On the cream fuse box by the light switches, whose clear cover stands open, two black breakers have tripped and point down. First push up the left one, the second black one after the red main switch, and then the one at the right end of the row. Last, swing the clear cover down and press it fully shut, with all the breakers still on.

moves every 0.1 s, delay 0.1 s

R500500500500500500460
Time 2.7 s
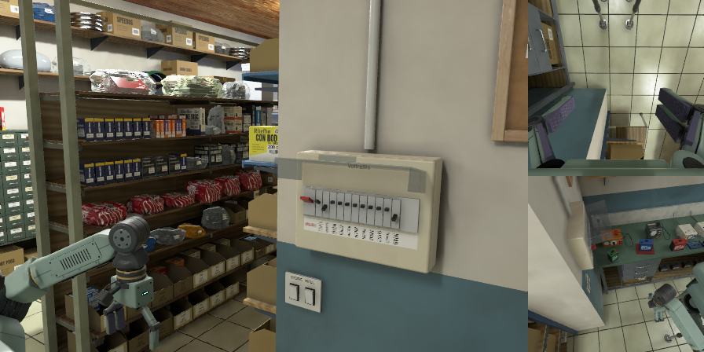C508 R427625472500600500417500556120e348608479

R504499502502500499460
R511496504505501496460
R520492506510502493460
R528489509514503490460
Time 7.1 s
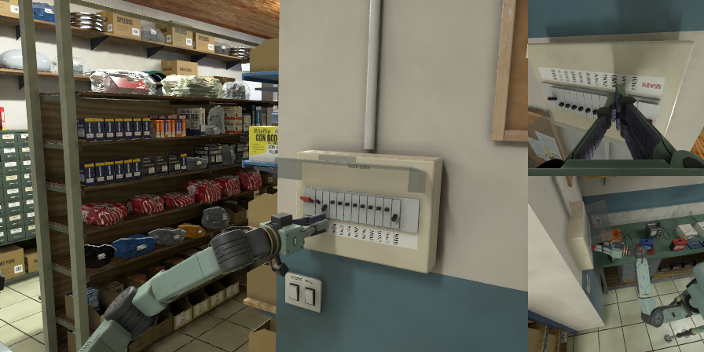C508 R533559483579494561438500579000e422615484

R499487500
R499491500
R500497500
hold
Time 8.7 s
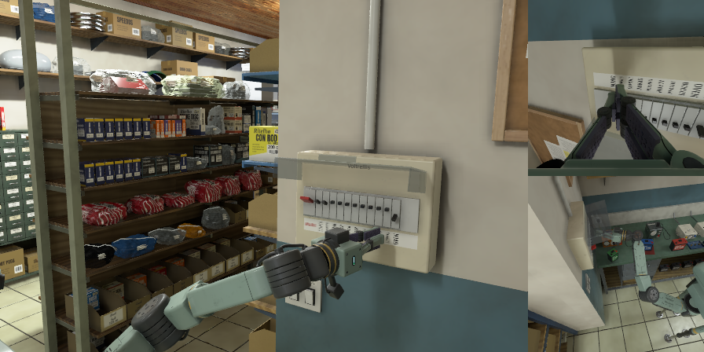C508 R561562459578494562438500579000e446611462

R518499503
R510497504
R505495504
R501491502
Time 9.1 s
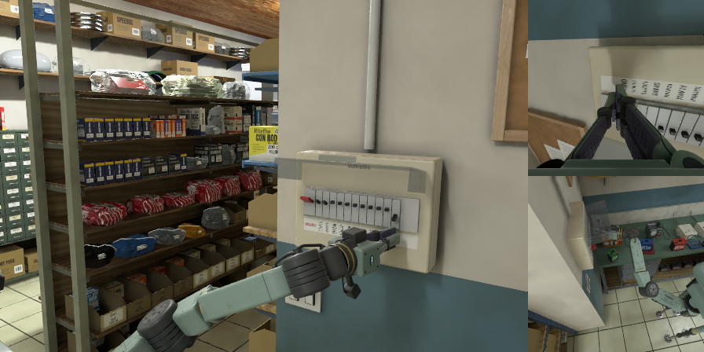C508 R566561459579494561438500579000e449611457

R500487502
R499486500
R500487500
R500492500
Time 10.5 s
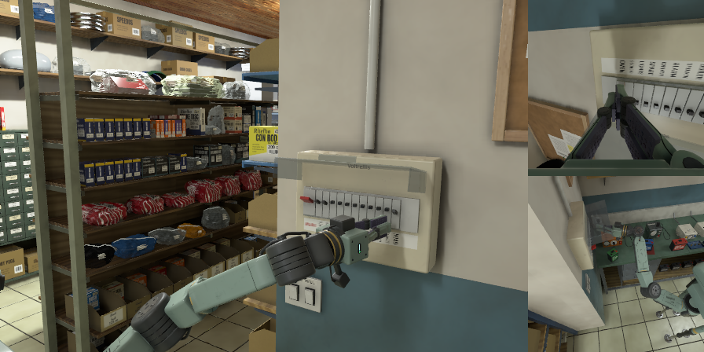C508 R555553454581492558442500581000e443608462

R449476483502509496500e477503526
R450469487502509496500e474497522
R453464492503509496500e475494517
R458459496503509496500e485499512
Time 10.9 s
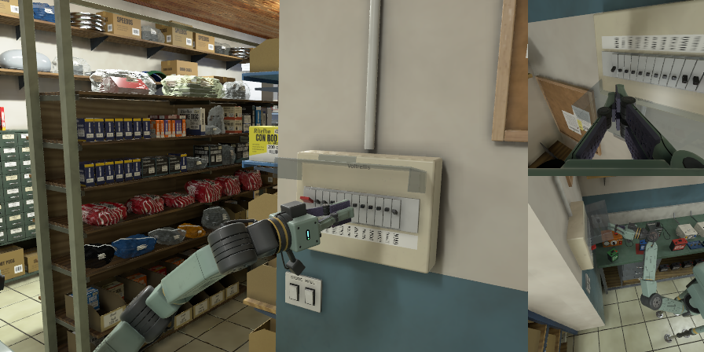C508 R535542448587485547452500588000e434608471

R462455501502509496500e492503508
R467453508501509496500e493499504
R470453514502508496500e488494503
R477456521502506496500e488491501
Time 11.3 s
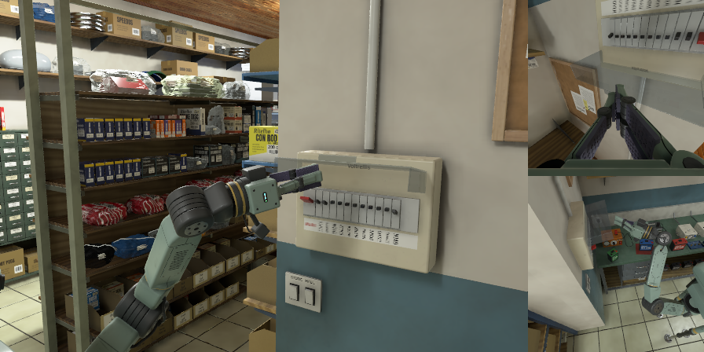C508 R520523451591479535464500593000e430607473

R486461526501504497500e491491498
R498475529500502498500e496495499
R505489531e499502502
R509509527
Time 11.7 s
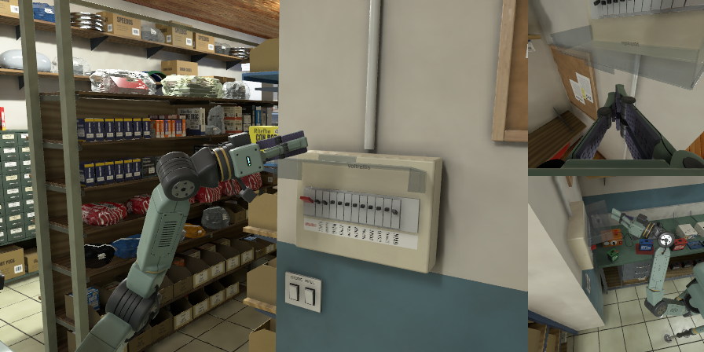C508 R518512462592477531468500595000e427604473

R509523518
R503528503500498501500
R497530493499496502500e499513511
R495532489499494503500e499511509
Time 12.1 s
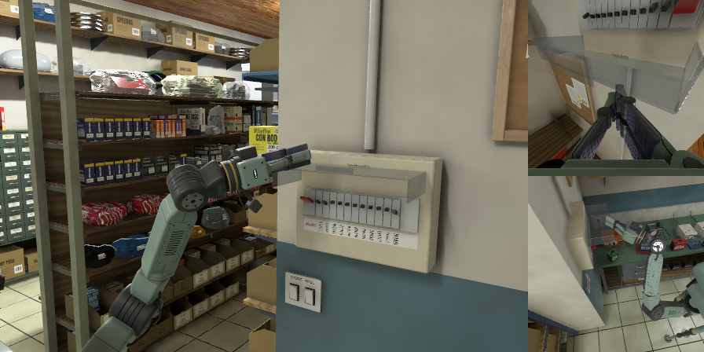C508 R519522465591478534465500594000e427611479

R497536491498493504500e499510508
R500538496498492504500e498509507
R502539500498492504500e499510507
R506539506498492504500e500511506
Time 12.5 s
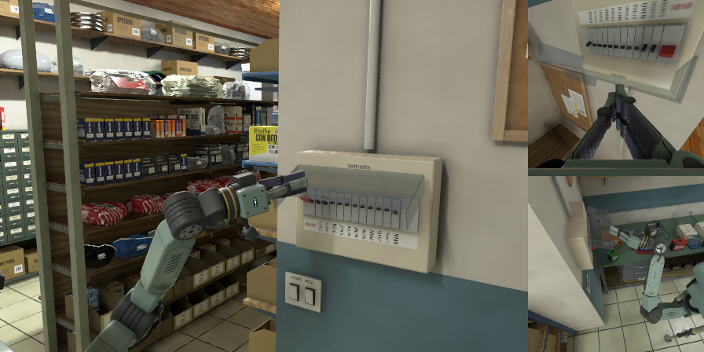C508 R518537463588483544456500590000e426616482

R509536509498493504500e501510505
R511532512498493504500e498506504
R511527514498494504500e496502504
R511522515498495503500
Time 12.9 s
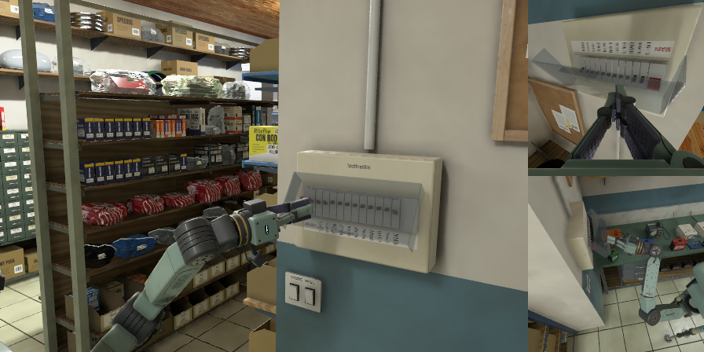C508 R522551467584488553447500585000e425619484

R511518516
R510514514499498501500
R508511513
R507508509
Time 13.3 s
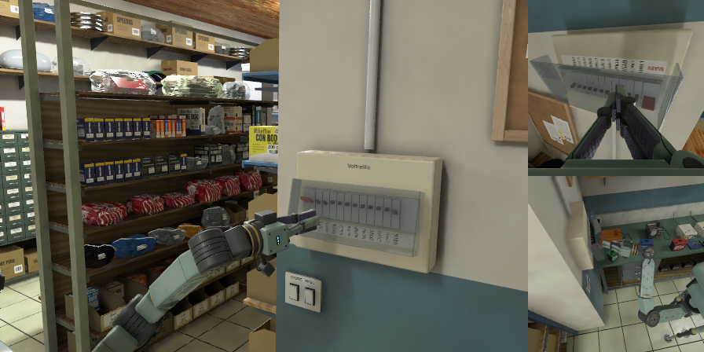C508 R527557473583490556444500583000e425621486

R505506509
R504504507
R504503506
R504502505
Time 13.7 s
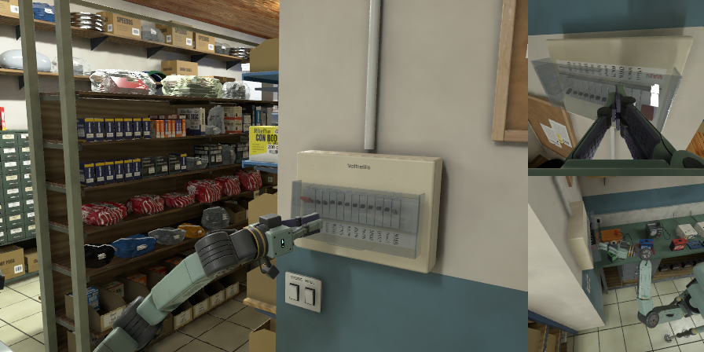C508 R529559476583490556444500583000e425623487

R503503505
hold
R501501502
Re503504500
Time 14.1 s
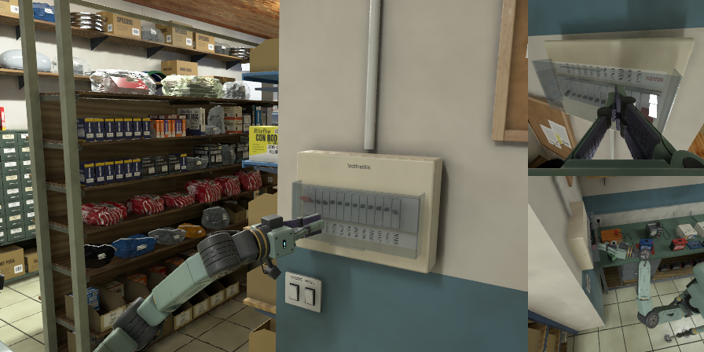C508 R529559477583490555444500583000e425624487

hold
hold
R490500493500500500540
R478499484500500500540
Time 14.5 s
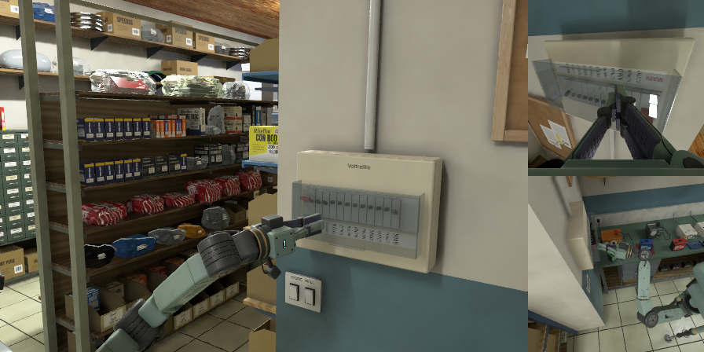C508 R528560476583491556444500583000e425624487

R465498475500500500540
R458498471500500500540e487495504
R458500471500500500540e489495503
R461500473500500500540e490493501
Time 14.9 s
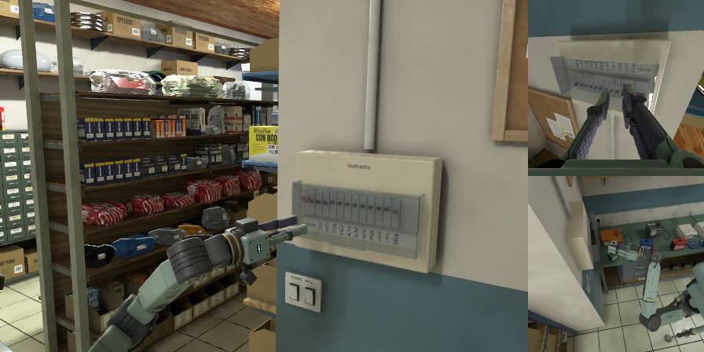C508 R512559466583490555445500583030e420622489

R468500477500500500540e492492499
R477500484500500501540e495493498
R488500491500500501540
R496500496500500500540
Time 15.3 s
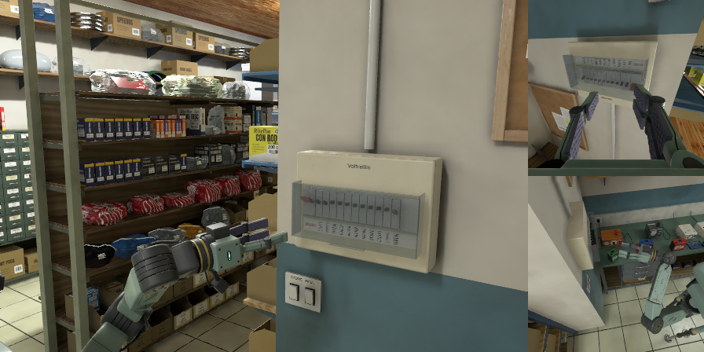C508 R502559459583490555445499583066e417620489

R499500499499500500540
R501500501499500500540
R500499500500500500536
R500500500
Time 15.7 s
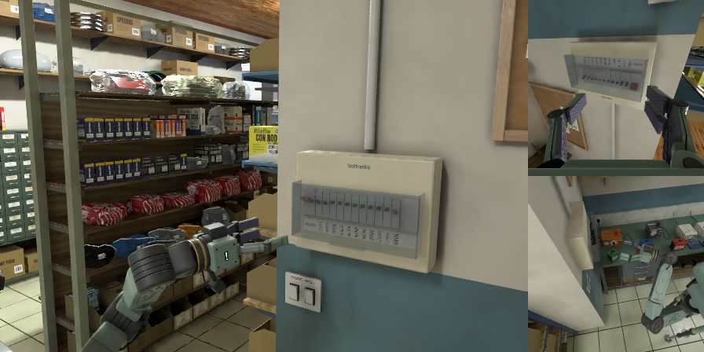C508 R502559459583490555445500583101e417619489

hold
hold
hold
hold
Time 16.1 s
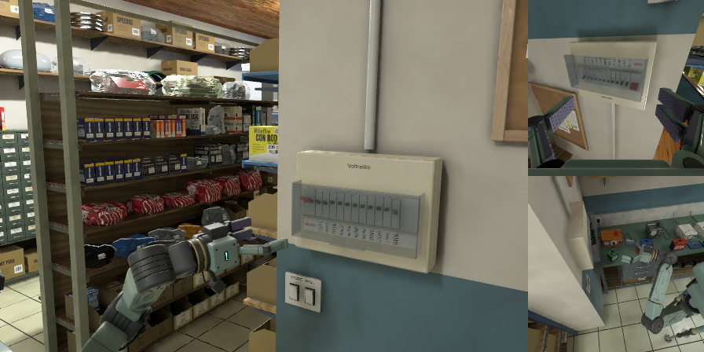C508 R502559459583490555445500583120e417619489

hold
hold
hold
hold
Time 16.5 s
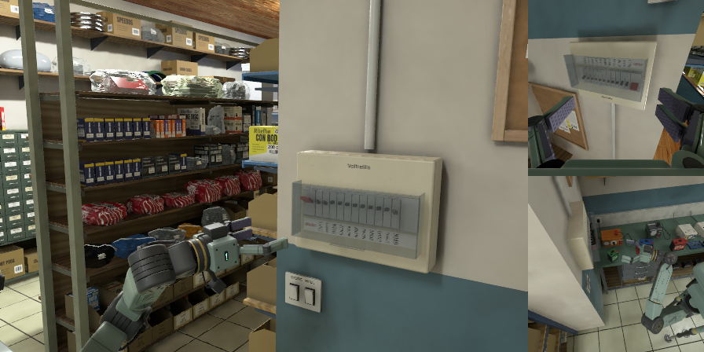C508 R502559459583490555445500583120e417620489

hold
hold
hold
hold
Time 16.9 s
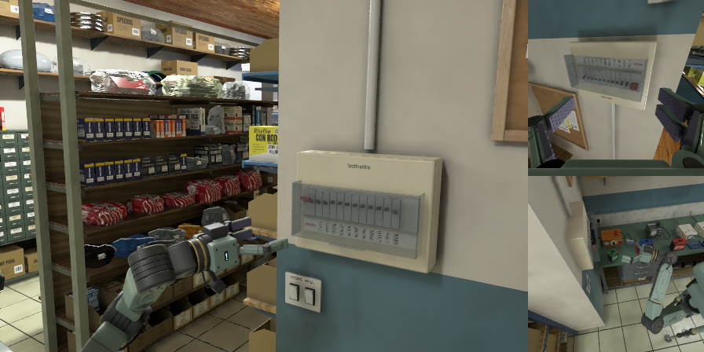C508 R502559459583490555445500583120e417620489

done
